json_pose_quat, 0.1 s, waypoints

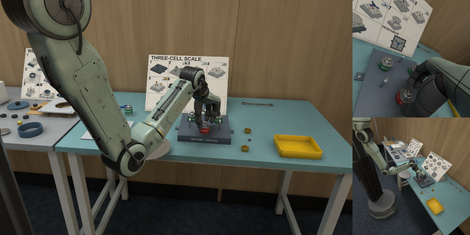R 612 207 930, 5 1 -100, 93 36 5, 51, tips 19 21 148, 31 91 150, 8 91 150, -13 48 79. Base. Camera 19 -536 1405, 47 77 -44, 86 -52 0
{"arm": {"position": [0.612, 0.207, 0.930], "rotation": [0.016, 0.564, 0.826, 0.017], "gripper": 0.051, "thumb": [0.019, 0.021, 0.148], "index": [0.031, 0.091, 0.150], "middle": [0.008, 0.091, 0.150], "ring": [-0.013, 0.048, 0.079]}, "base": [0.000, 0.000, 0.000]}

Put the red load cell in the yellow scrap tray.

{"arm": {"position": [0.611, 0.208, 0.906], "rotation": [0.016, 0.562, 0.827, 0.022], "gripper": 0.040, "thumb": [0.019, 0.027, 0.148], "index": [0.031, 0.087, 0.150], "middle": [0.008, 0.086, 0.150]}}
